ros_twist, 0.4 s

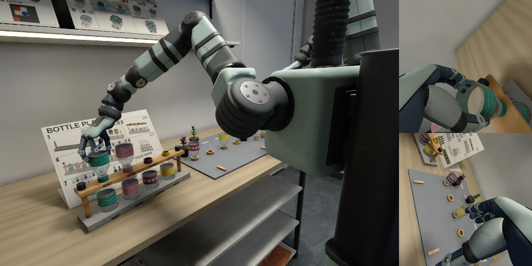R 388 -236 1133, 1 0 -100, 64 76 1, 81, tips 13 -10 103, 18 89 104, 3 90 105, -11 90 102. L 364 526 1000, -1 0 -100, 50 -87 0, 49, tips 14 -8 105, 20 -70 105, 5 -70 105, -8 -34 51. Base. Camera -284 471 1218, 88 -38 -28, -41 -91 -5

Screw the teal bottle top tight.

right_twist: {linear: {x: 0.000, y: 0.000, z: 0.000}, angular: {x: 0.00, y: 0.00, z: 0.00}}
right_gripper: {position: 0.081}
right_thumb: {thumb_x: 0.000, thumb_y: 0.000, thumb_z: 0.000}
right_index: {index_x: 0.000, index_y: 0.000, index_z: 0.000}
right_middle: {middle_x: 0.000, middle_y: 0.000, middle_z: 0.000}
right_ring: {ring_x: 0.000, ring_y: 0.000, ring_z: 0.000}
left_twist: {linear: {x: 0.001, y: 0.001, z: -0.002}, angular: {x: 0.00, y: 0.02, z: -1.98}}
left_gripper: {position: 0.034}
left_thumb: {thumb_x: -0.003, thumb_y: 0.000, thumb_z: -0.001}
left_index: {index_x: 0.001, index_y: 0.002, index_z: -0.002}
left_middle: {middle_x: 0.000, middle_y: 0.000, middle_z: 0.000}
left_ring: {ring_x: 0.000, ring_y: 0.000, ring_z: -0.005}
cmd_vel: {linear: {x: 0.000, y: 0.000}, angular: {z: 0.000}}
